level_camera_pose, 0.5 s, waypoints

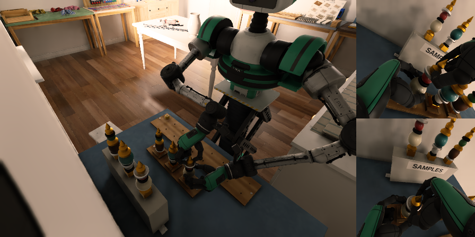R 46 573 404, 4 96 -26, -97 -3 -25, 12, tips 17 27 106, 17 66 108, 6 43 65, -10 40 58, -21 40 53. L 50 628 399, -82 33 46, 49 -1 87, 39, tips 16 -17 125, 24 -70 126, 7 -70 125, -10 -43 56, -22 -42 51. Base. Camera 702, 0 66 76, 100 -1 0
R511643351504596474403497475012t500500500i500500500m500500500r500500500l500500500 L512657350418533546549499587039t500500500i500500500m500500500r500500500l500500500 B500500500

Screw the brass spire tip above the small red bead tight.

R512643351522596485451498413021t500494500i499506499m500500508r500500504l501499506 L513657350418534546549499587024t501468491i500513496m499516494
